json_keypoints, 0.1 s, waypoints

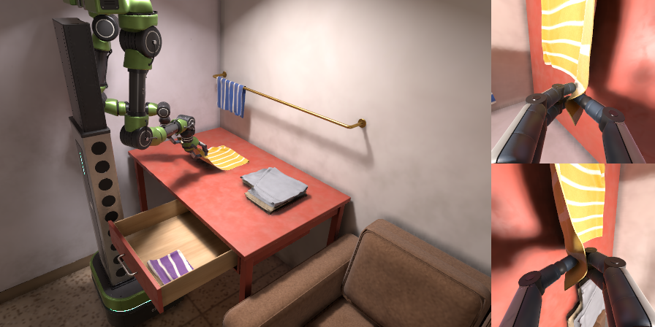R 413 -93 905, 69 6 -72, 72 5 69, 0, tips 0 -3 141, 12 6 145, -12 6 145. L 395 134 905, 69 6 -72, -72 -5 -70, 0, tips 0 6 146, 12 -4 148, -12 -5 148. Base. Camera -394 -1556 1747, 53 70 -47, 81 -58 4
{"right": {"points": [329.8, -99.9, 991.0, 405.6, -93.8, 897.7, 420.0, -92.7, 911.5], "thumb": [0.0, -2.8, 140.9], "index": [11.5, 5.6, 144.5], "middle": [-11.5, 5.6, 144.7]}, "left": {"points": [312.0, 127.5, 990.7, 388.0, 133.8, 897.5, 402.3, 134.9, 911.5], "thumb": [0.0, 6.1, 146.2], "index": [11.5, -4.2, 147.6], "middle": [-11.5, -5.4, 147.9]}, "base": [0.0, 0.0, 0.000]}

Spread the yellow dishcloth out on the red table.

{"right": {"points": [292.9, -106.5, 955.6, 363.4, -100.7, 858.1, 378.5, -99.6, 871.1], "thumb": [0.0, 10.8, 133.8], "index": [11.5, -7.4, 138.0], "middle": [-11.5, -8.3, 137.8]}, "left": {"points": [280.8, 122.1, 960.0, 345.4, 126.9, 858.4, 361.2, 128.1, 870.6], "thumb": [0.0, -20.5, 130.0], "index": [11.5, 16.3, 136.7], "middle": [-11.5, 16.4, 136.7]}, "base": [-0.4, 0.9, -0.001]}
